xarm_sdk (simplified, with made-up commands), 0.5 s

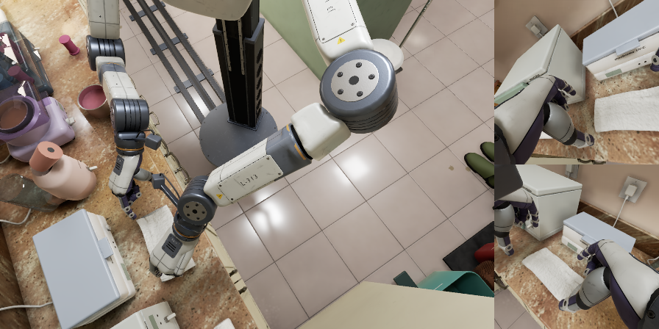R 583 31 136, 23 38 -90, 95 -30 11, 57, tips 15 -3 124, 15 96 126, 6 44 74, -10 40 66, -22 39 59. L 679 155 136, 13 -4 -99, -95 29 -14, 57, tips 15 2 124, 15 -96 125, 6 -44 74, -10 -41 66, -21 -39 60. Base. Camera 633 346 817, -31 -15 -94, -36 93 -3
right.set_servo_cartesian([583.2, 31.2, 136.0, 172.8, -25.0, 75.6])
right.set_gripper_position(508)
right.move_thumb(15.0, -2.6, 124.4)
right.move_index(15.0, 96.0, 125.6)
right.move_middle(6.2, 43.5, 74.2)
right.move_ring(-9.8, 40.4, 65.6)
right.move_little(-21.5, 38.8, 59.2)
left.set_servo_cartesian([679.0, 155.4, 136.4, -172.2, 0.1, -107.1])
left.set_gripper_position(503)
left.move_thumb(14.8, 2.2, 124.4)
left.move_index(15.0, -95.7, 125.0)
left.move_middle(6.1, -43.6, 74.2)
left.move_ring(-9.8, -40.5, 65.9)
left.move_little(-21.4, -38.8, 59.5)
base.move(0.0, 0.0, 0.0)

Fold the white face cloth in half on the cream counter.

right.set_servo_cartesian([573.9, 38.8, 139.6, 171.0, -25.0, 76.4])
right.set_gripper_position(511)
right.move_thumb(15.1, -3.1, 124.2)
right.move_index(15.0, 95.9, 125.1)
right.move_middle(6.3, 43.7, 73.5)
right.move_ring(-9.8, 40.4, 65.8)
right.move_little(-21.0, 39.2, 58.9)
left.set_servo_cartesian([669.5, 162.1, 141.0, -172.2, 0.0, -107.2])
left.set_gripper_position(502)
left.move_thumb(14.8, 2.2, 124.8)
left.move_index(15.0, -95.7, 124.9)
left.move_middle(6.1, -43.7, 74.3)
left.move_ring(-9.9, -40.7, 65.5)
left.move_little(-21.2, -38.6, 59.5)
base.move(-0.1, 0.0, 0.0)
